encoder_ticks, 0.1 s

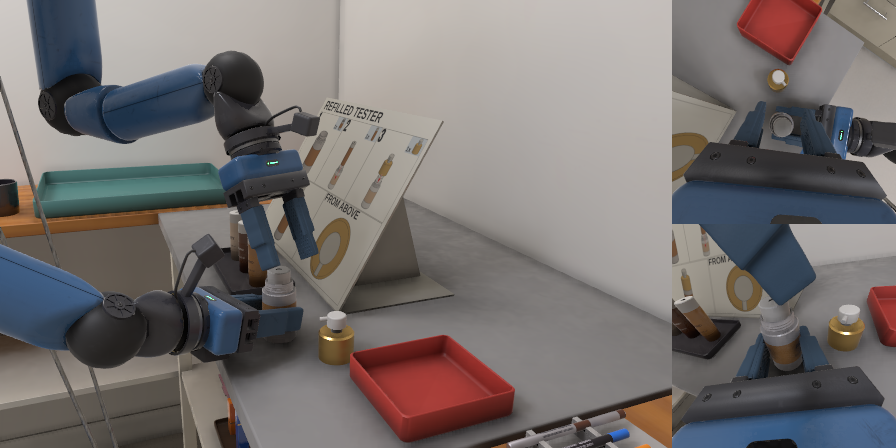R joints -21 -6 67 109 -35 59, 446 59 34, 55 80 -23, 82 -57 0, 42. L joints -19 -7 111 7 -78 165, 460 52 117, 39 -27 -88, -57 -82 0, 50. Torso joints 830. Base. Camera 643 -581 351, -18 94 -29, 98 20 2
1805,1982,2811,3290,1646,2714,42,1827,1973,3314,2130,1166,3923,50,830,0,0,2048

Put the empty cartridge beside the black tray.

1805,1983,2810,3288,1645,2716,32,1834,1928,3331,2147,1235,3913,50,830,0,0,2048
